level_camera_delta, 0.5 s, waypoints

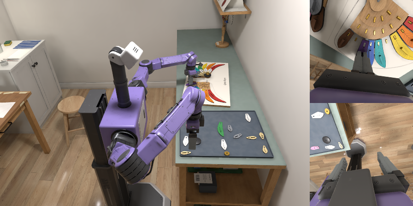R 110 741 742, 0 100 0, -9 0 -100, 94. L 211 990 1588, 0 100 0, 25 0 -97, 5. Base. Camera 1893, -4 59 81, 100 6 0

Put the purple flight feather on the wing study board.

R500500500 L499511503501501500496 B500500500
